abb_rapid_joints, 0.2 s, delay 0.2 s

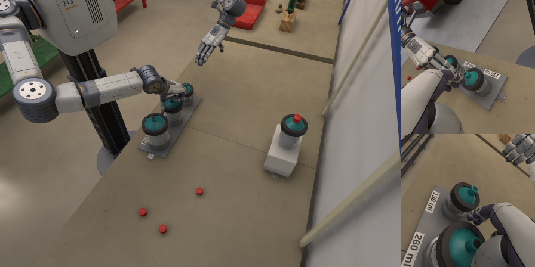R joints 75 21 -95 94 91 -47 -27, 466 69 1014, 0 -1 -100, -7 100 -1, 96, tips 15 -11 123, 24 104 125, 6 105 125, -10 40 66, -21 39 60. L joints 79 72 -86 96 123 -78 -85, 450 331 1094, 0 0 -100, 22 98 0, 96, tips 15 20 118, 21 -114 120, 4 -115 121, -12 -115 117, -28 -112 97. Torso joints 849. Base. Camera 1038 -412 1731, -41 47 -78, 76 65 -1
T_ROB_R: MoveAbsJ [75.3,21.2,-94.9,93.6,91.4,-47.1,-27.1], vmax, fine, tool0;
T_ROB_R: g_MoveTo 96.0;
T_ROB_R: Set_thumb [15.1,-10.8,123.3];
T_ROB_R: Set_index [24.0,103.6,124.5];
T_ROB_R: Set_middle [6.3,105.1,124.8];
T_ROB_R: Set_ring [-9.7,40.0,65.7];
T_ROB_R: Set_little [-21.4,38.8,59.6];
T_ROB_L: MoveAbsJ [78.7,72.3,-86.3,96.5,123.0,-77.7,-84.8], vmax, fine, tool0;
T_ROB_L: g_MoveTo 96.0;
T_ROB_L: Set_thumb [14.8,19.9,118.2];
T_ROB_L: Set_index [20.9,-113.7,119.6];
T_ROB_L: Set_middle [3.8,-114.8,121.1];
T_ROB_L: Set_ring [-12.3,-114.8,117.0];
T_ROB_L: Set_little [-28.1,-111.5,96.5];
Set_torso [849.3];
Set_base [0.0,0.0,0.0];

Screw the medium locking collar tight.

T_ROB_R: MoveAbsJ [73.0,9.2,-88.7,71.9,111.2,-77.1,-83.3], vmax, fine, tool0;
T_ROB_R: Set_thumb [14.7,-10.6,123.1];
T_ROB_R: Set_index [24.0,103.7,124.5];
T_ROB_R: Set_middle [6.3,105.0,124.9];
T_ROB_R: Set_ring [-9.7,40.0,65.9];
T_ROB_R: Set_little [-20.7,38.8,59.1];
T_ROB_L: MoveAbsJ [78.6,72.3,-86.3,96.4,123.0,-77.7,-84.9], vmax, fine, tool0;
T_ROB_L: g_MoveTo 95.6;
T_ROB_L: Set_thumb [14.9,20.1,118.1];
T_ROB_L: Set_index [20.4,-113.7,119.3];
T_ROB_L: Set_middle [3.8,-114.8,121.2];
T_ROB_L: Set_ring [-12.3,-115.0,116.9];
T_ROB_L: Set_little [-28.5,-111.2,97.1];
Set_base [0.0,0.1,0.0];
